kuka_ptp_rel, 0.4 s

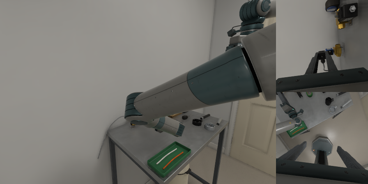R joints 116 9 -94 110 -66 82 -81, 438 66 1248, 0 0 -100, 0 -100 0, 128. L joints 56 44 -100 88 -27 -90 32, 740 453 970, 82 58 0, 0 0 -100, 27. Torso joints 842. Camera -71 541 1326, 97 -5 -24, -6 -100 -2

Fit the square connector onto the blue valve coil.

L: PTP_REL {A1 -1.38, A2 -0.43, A3 -0.04, A4 -3.76, A5 -0.88, A6 2.31, A7 2.42}
L: GRIP(0.2)
